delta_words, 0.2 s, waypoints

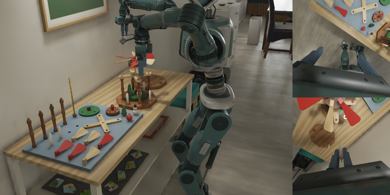R -153 439 1913, -7 99 13, -87 0 -50, 13. L -27 455 1280, 0 100 0, 11 0 99, 110. Base. Camera 1613, -1 42 91, 100 3 0

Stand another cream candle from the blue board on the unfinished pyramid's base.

R right 0 close 13 L right 0 B495484500
